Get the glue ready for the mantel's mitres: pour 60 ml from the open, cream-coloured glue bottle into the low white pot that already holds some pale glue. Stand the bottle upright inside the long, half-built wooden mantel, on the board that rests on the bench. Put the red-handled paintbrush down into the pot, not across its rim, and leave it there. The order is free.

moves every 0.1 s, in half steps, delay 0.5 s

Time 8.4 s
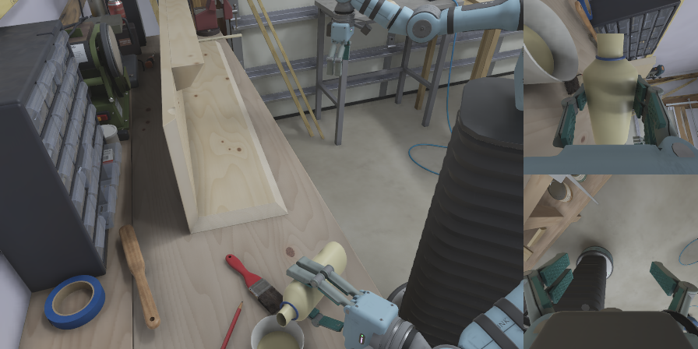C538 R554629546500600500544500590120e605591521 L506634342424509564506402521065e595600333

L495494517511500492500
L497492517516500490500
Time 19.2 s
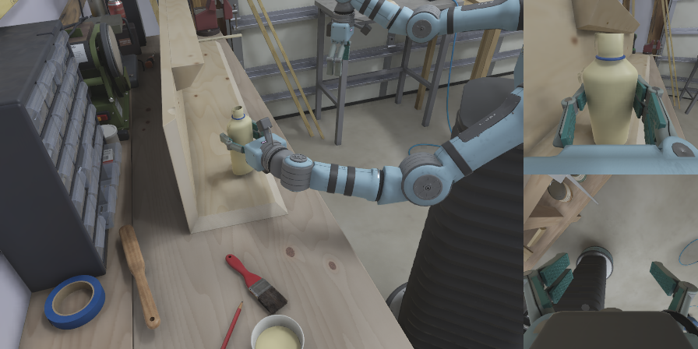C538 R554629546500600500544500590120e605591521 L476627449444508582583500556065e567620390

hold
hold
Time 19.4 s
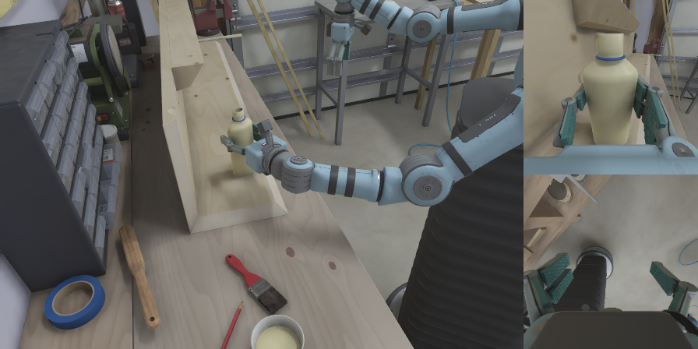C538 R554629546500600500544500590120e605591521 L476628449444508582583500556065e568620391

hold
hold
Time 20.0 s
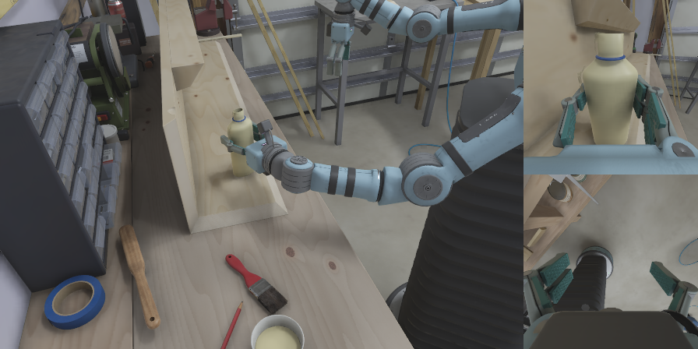C538 R554629546500600500544500590120e605591521 L476628449444508582583500556065e568620391

hold
L505496493498502500500
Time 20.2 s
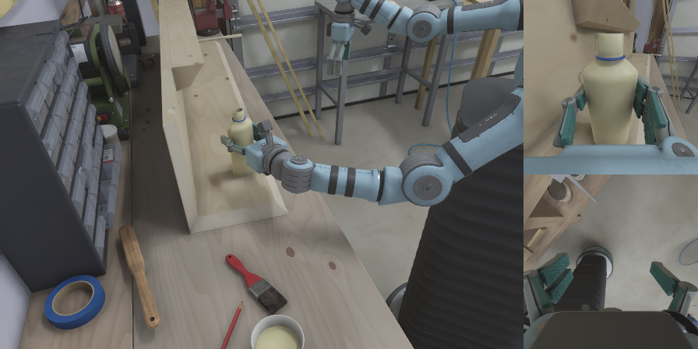C538 R554629546500600500544500590120e605591521 L476628449444508582583500556065e568620391

L510492481498502498507
L521488465495500497500
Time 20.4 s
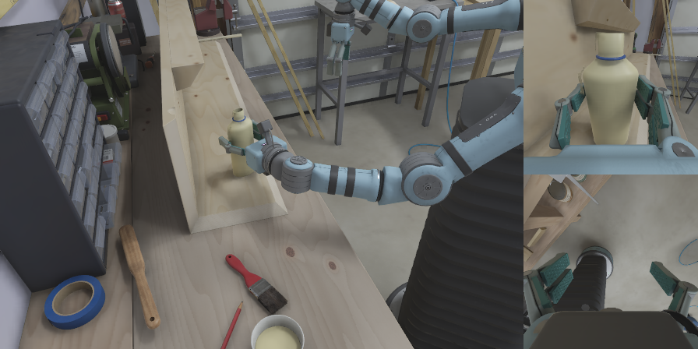C538 R554629546500600500544500590120e605591521 L476628449444508582583500556084e567620391

L533482450495500495510
L536480439496498493500
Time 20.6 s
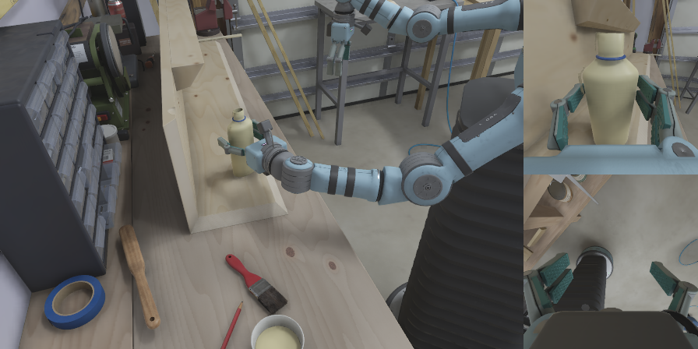C538 R554629546500600500544500590120e605591521 L476628449444508582583500556084e568620391

L536480437498496488500
L525488444503490483500
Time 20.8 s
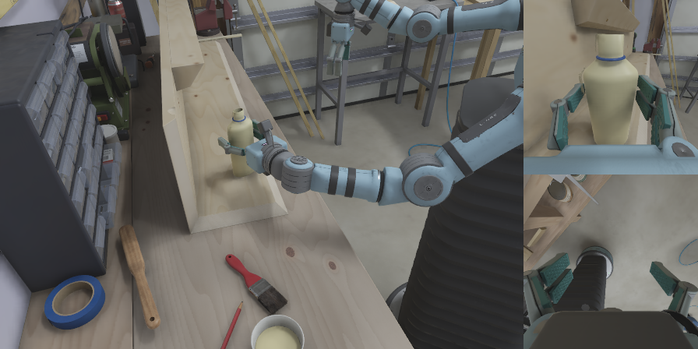C538 R554629546500600500544500590120e605591521 L477628448444509583583500556084e568620390

L511496455510486478497
L497504464516484476500
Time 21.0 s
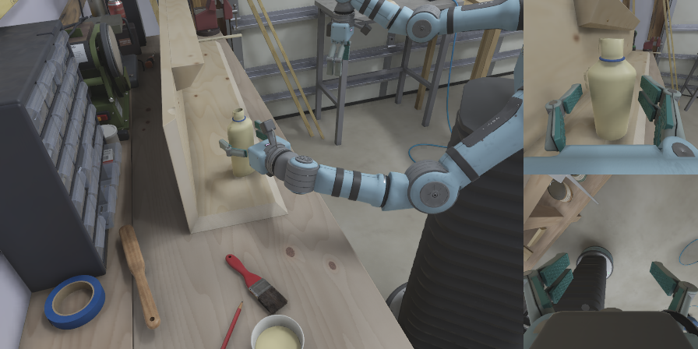C538 R554629546500600500544500590120e605591521 L479626444444512582583500556093e569622386

L487508468515480474500
L483512469517478472500
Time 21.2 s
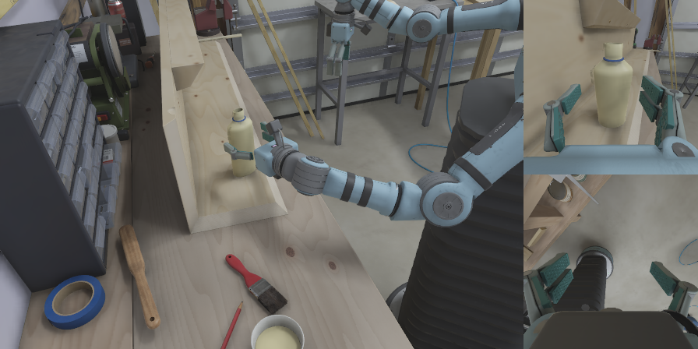C538 R554629546500600500544500590120e605591521 L483624438444515581582498557094e572623379

L485512468517478474496
L485514466517478474500
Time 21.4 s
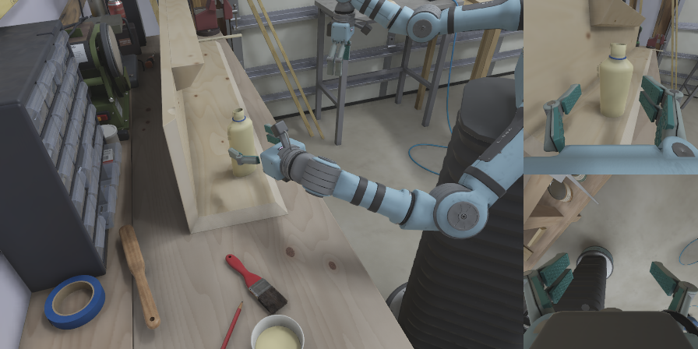C538 R554629546500600500544500590120e605591521 L485623432441518579579492561094e575623372

L485514466517476472500
L485514466515476472497
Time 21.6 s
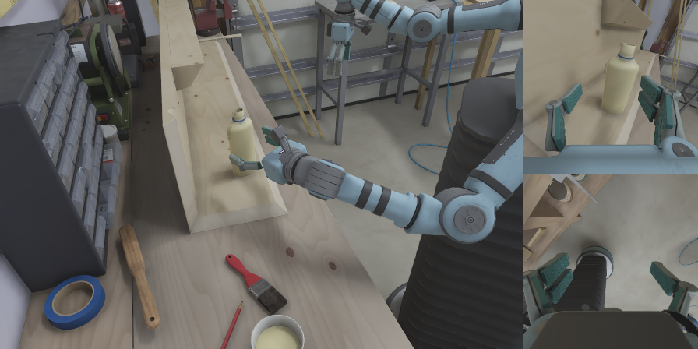C538 R554629546500600500544500590120e605591521 L484624428438519576574481565091e577623369

L485516466515476472495
L485516466515478472500
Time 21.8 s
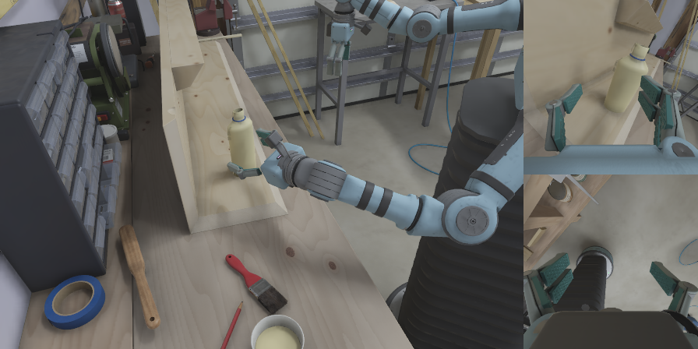C538 R554629546500600500544500590120e605591521 L482625425434521573566470569089e577623368

L487516466517478472500
L487516466517476472500
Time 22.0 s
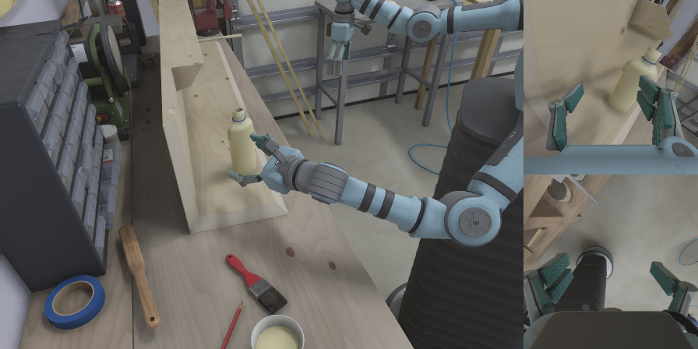C538 R554629546500600500544500590120e605591521 L481627422431523569558460571087e578623366

L487516466515476472496
L487514466515476472500
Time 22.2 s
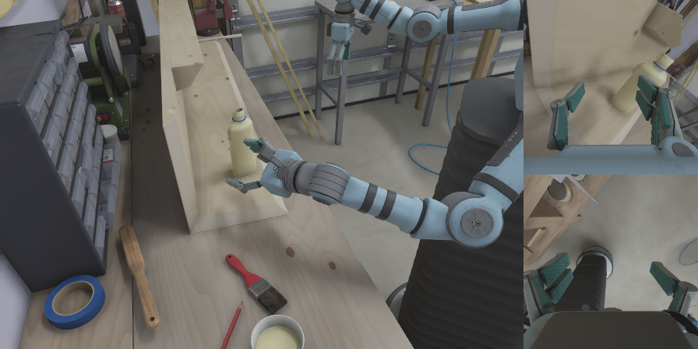C538 R554629546500600500544500590120e605591521 L479628418428526564547451573083e578622365

L489514468515476474500
L491514467515476472500
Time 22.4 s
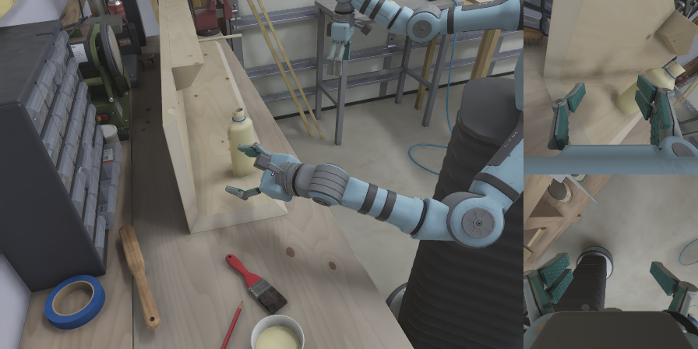C538 R554629546500600500544500590120e605591521 L478630415426530560536442573082e578622365

L492510469513476473495
L494508469513476473500
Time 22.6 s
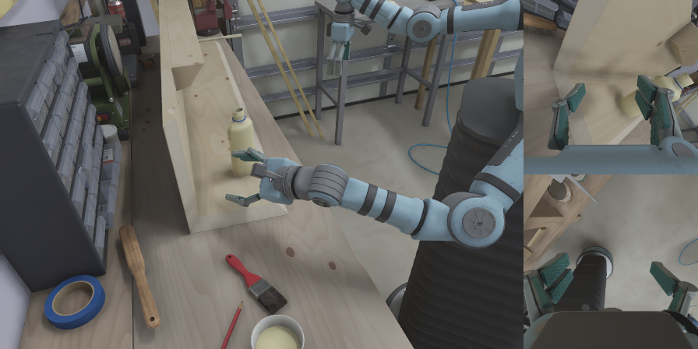C538 R554629546500600500544500590120e605591521 L476632411424534556524435572080e578621364

L495508468513476473500
L495508468513476473500
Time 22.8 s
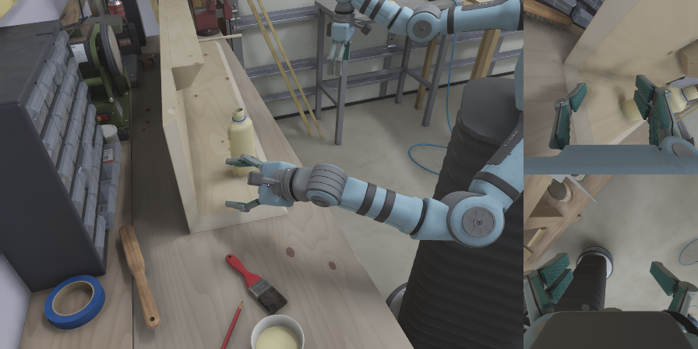C538 R554629546500600500544500590120e605591521 L475633408423538551511429570079e577620364

L496508470513476473497
L498506472513474473500
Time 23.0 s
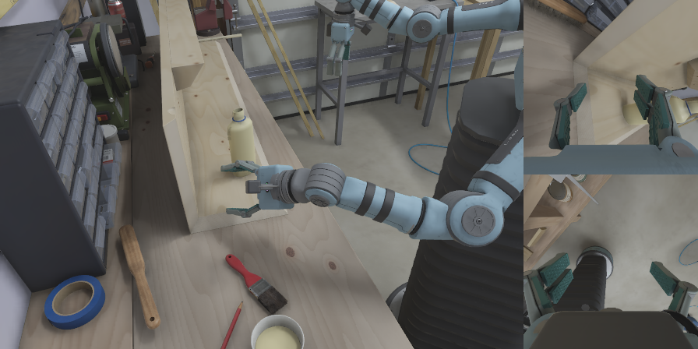C538 R554629546500600500544500590120e605591521 L474635404423544547498425566076e576620363

L500504469511474473500
L500502471511474475500
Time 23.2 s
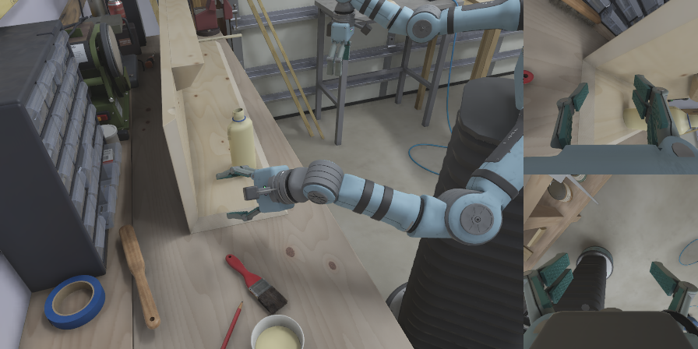C538 R554629546500600500544500590120e605591521 L473635401424549543485423562074e575618363

L501504473511474475496
L503504473511472475500
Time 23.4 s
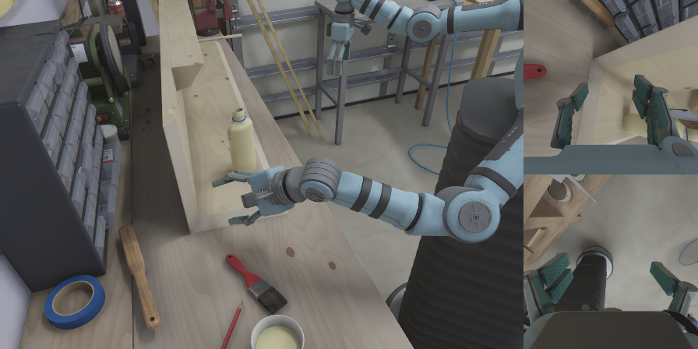C538 R554629546500600500544500590120e605591521 L473636398425554539473422556071e574617363

L505502474511472475500
L507504474511472475500
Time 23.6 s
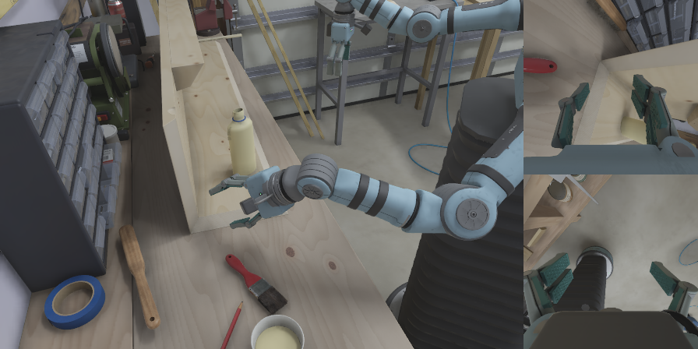C538 R554629546500600500544500590120e605591521 L473637395428560535460423549070e572616364

L507504474511472475496
L507504474512472477500
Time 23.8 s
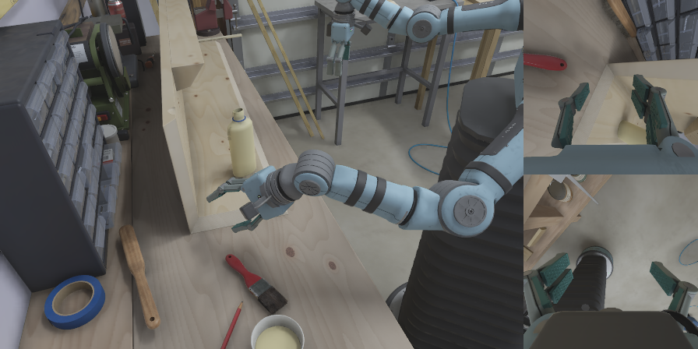C538 R554629546500600500544500590120e605591521 L473637392430564531449425542068e571614364

L507506474512472477500
L509506474512470477500
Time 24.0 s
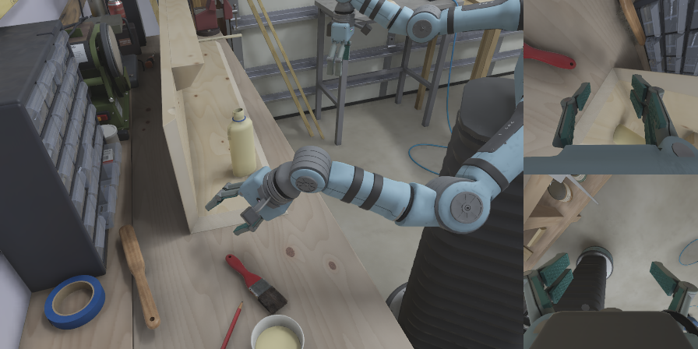C538 R554629546500600500544500590120e605591521 L473638389433570527439428533066e569613365

L509506476512470479497
L511508475512470479500
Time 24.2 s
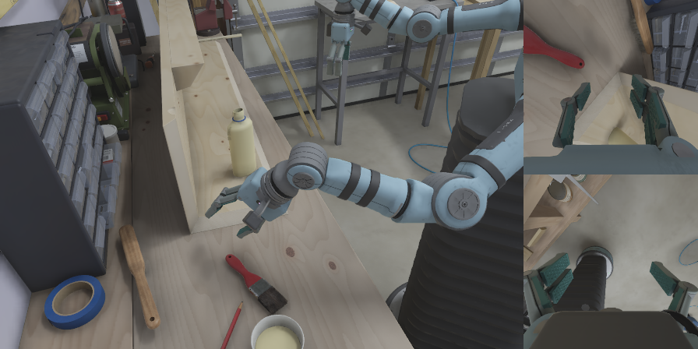C538 R554629546500600500544500590120e605591521 L474638386437574524430433523064e568611366

L513510475512470479500
L513510475512468481500
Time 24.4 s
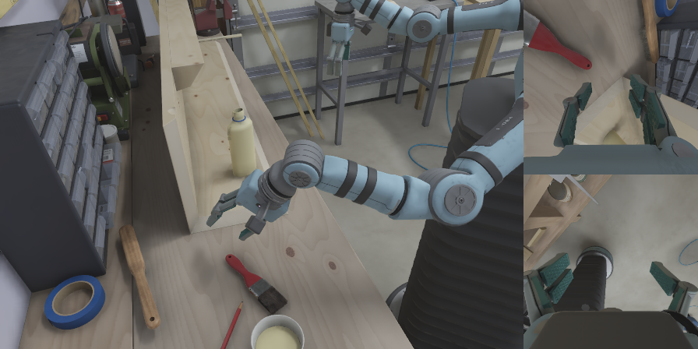C538 R554629546500600500544500590120e605591521 L474639383441578521422438513062e566609366

L514512477512468481496
L514512477513468483500
